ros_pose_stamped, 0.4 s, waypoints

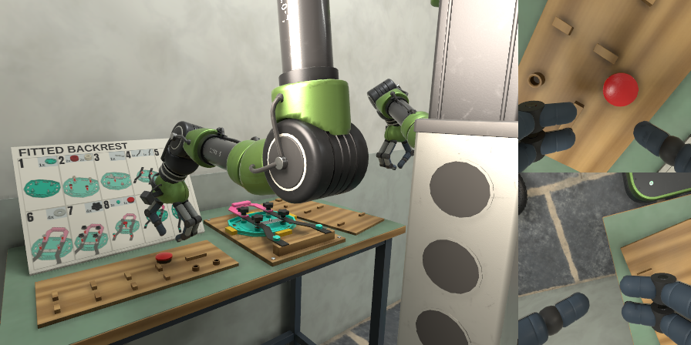R 307 -425 168, 0 0 -100, 15 99 0, 23, tips 0 -20 129, 12 20 131, -12 20 131. L 417 263 62, -1 0 -100, 89 45 -1, 43, tips 0 31 129, 12 -29 130, -12 -30 131. Base. Camera -286 511 355, 81 -56 -19, -57 -82 0
right_pose: {position: {x: 0.3069, y: -0.4251, z: 0.1677}, orientation: {x: 0.074, y: 0.997, z: -0.002, w: 0.001}}
right_gripper: {position: 0.0235}
right_thumb: {thumb_x: 0.0000, thumb_y: -0.0204, thumb_z: 0.1291}
right_index: {index_x: 0.0115, index_y: 0.0201, index_z: 0.1309}
right_middle: {middle_x: -0.0115, middle_y: 0.0201, middle_z: 0.1308}
left_pose: {position: {x: 0.4174, y: 0.2627, z: 0.0618}, orientation: {x: -0.524, y: -0.852, z: 0.003, w: 0.003}}
left_gripper: {position: 0.0434}
left_thumb: {thumb_x: 0.0000, thumb_y: 0.0310, thumb_z: 0.1293}
left_index: {index_x: 0.0115, index_y: -0.0293, index_z: 0.1304}
left_middle: {middle_x: -0.0115, middle_y: -0.0297, middle_z: 0.1306}
base: {forward: 0.0000, left: 0.0000, turn_left: 0.000}

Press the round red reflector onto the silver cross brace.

right_pose: {position: {x: 0.3070, y: -0.4250, z: 0.1675}, orientation: {x: 0.074, y: 0.997, z: -0.002, w: 0.001}}
right_gripper: {position: 0.0231}
right_thumb: {thumb_x: 0.0000, thumb_y: -0.0203, thumb_z: 0.1290}
right_index: {index_x: 0.0115, index_y: 0.0194, index_z: 0.1309}
right_middle: {middle_x: -0.0115, middle_y: 0.0194, middle_z: 0.1308}
left_pose: {position: {x: 0.4247, y: 0.2838, z: 0.0371}, orientation: {x: -0.532, y: -0.846, z: 0.001, w: 0.003}}
left_gripper: {position: 0.0436}
left_thumb: {thumb_x: 0.0000, thumb_y: 0.0310, thumb_z: 0.1294}
left_index: {index_x: 0.0115, index_y: -0.0298, index_z: 0.1303}
left_middle: {middle_x: -0.0115, middle_y: -0.0294, middle_z: 0.1305}
base: {forward: 0.0000, left: 0.0001, turn_left: 0.000}
